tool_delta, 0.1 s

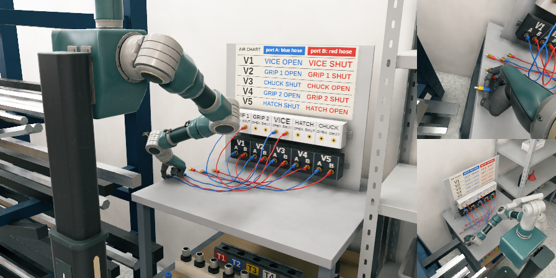R -153 561 1489, -19 96 21, 77 1 64, 0, tips 17 35 106, 23 55 107, 6 44 64, -10 41 58, -21 40 52. Base. Camera 562, 0 26 97, 100 0 0

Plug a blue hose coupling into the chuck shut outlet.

R497506468499500503500t502508496i497493497m500500499r499501499l500500500 B500500500
